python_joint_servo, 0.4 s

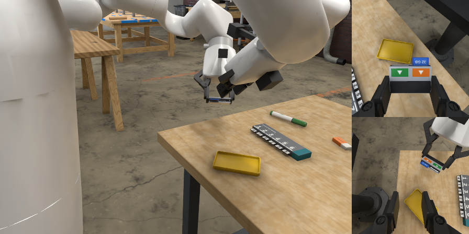R joints 32 6 -12 110 52 57 -95, 538 -15 228, 2 70 -72, 100 -4 -1, 36. L joints 2 48 7 57 33 100 -122, 619 117 149, -44 -55 -71, -78 62 0, 59. Camera 86 -467 435, 50 76 -42, 84 -54 1
right.servo_j([0.558, 0.107, -0.207, 1.927, 0.912, 0.992, -1.652])
right.gripper.move(0.036)
left.servo_j([0.041, 0.833, 0.114, 1.003, 0.579, 1.737, -2.132])
left.gripper.move(0.059)

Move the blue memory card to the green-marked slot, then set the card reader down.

right.servo_j([0.605, 0.089, -0.146, 2.066, 1.237, 0.642, -1.702])
left.servo_j([0.015, 0.721, 0.132, 1.204, 0.706, 1.611, -2.071])
left.gripper.move(0.049)
